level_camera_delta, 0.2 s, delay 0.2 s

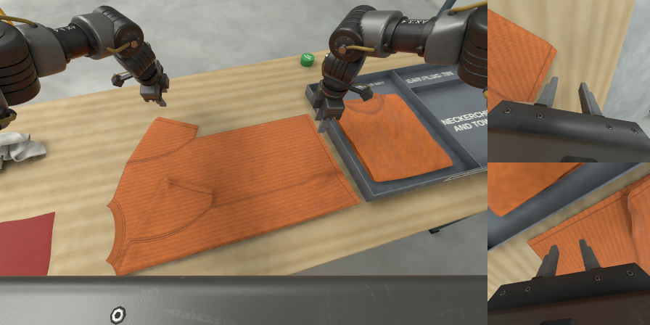R 236 561 494, 0 100 0, 1 0 -100, 40. L -268 558 606, 0 94 34, -1 -34 94, 40. Base. Head 0 58. Camera 648, 0 85 53, 100 0 0

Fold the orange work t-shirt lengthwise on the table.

R498508518500493500500 L494511491491493499500 B500500500
